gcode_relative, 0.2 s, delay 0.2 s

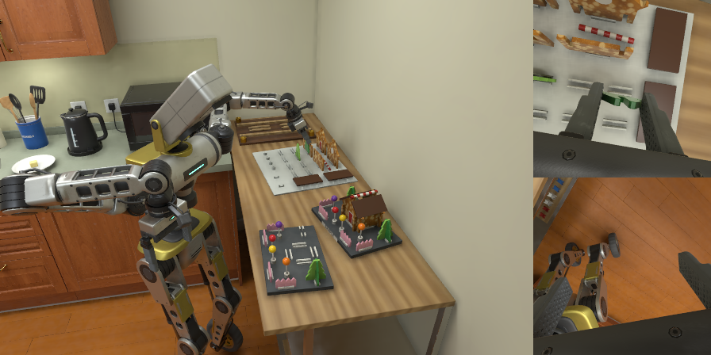R 288 -319 302, 0 0 -100, 0 -100 0, 110. L 214 646 182, 33 30 -90, 66 -75 0, 39. Base. Camera 851 -803 914, -44 74 -51, 87 49 -3

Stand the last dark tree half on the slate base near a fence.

T2 G91 G1 X23.9 Y-41.6 Z-5.0 A0.0 B0.1 C-0.9 S36.8
